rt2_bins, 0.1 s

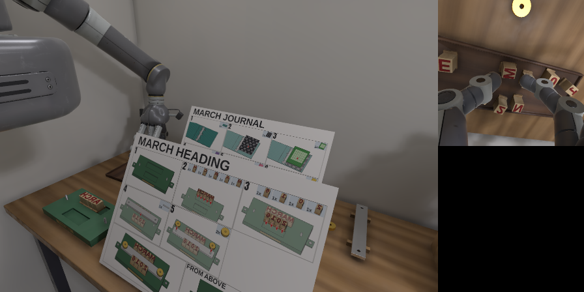R 584 258 867, -13 -5 -99, -94 -32 14, 25, tips 0 -26 176, 30 125 157, 0 23 178, -30 124 157. Base. Camera -3 -373 1265, 78 47 -42, 52 -85 2

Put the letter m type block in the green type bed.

0 128 128 128 128 128 128 212 128 128 128 128 128 128 128 128 128 128 128 128 128 128 128
